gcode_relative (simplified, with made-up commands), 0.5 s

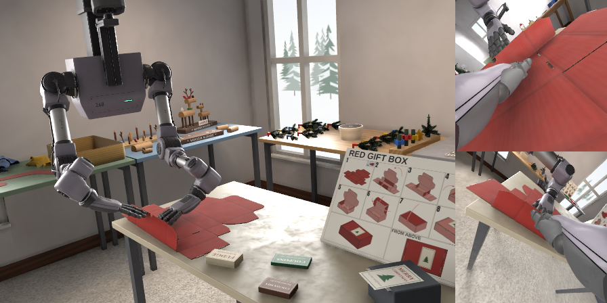R 514 -184 798, 1 8 -100, 1 100 8, 31, tips 55 104 74, 30 143 97, 5 156 99, -20 145 97, -44 123 85. L 507 43 724, 3 -24 -97, -7 97 -24, 30, tips 56 -104 74, 30 -144 97, 5 -154 101, -20 -145 97, -45 -123 84. Base. Camera 1934 -521 1366, -85 48 -23, 51 86 -9

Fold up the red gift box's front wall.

T1 G91 G1 X10.9 Y-7.0 Z51.7 A-13.0 B0.4 C-1.1 S30.1
T1 M100 (middle) 0.0 -4.0 5.0
T2 G91 G1 X0.0 Y0.0 Z0.0 A0.0 B0.0 C0.0 S14.7
T2 M100 (middle) 0.0 1.0 0.9
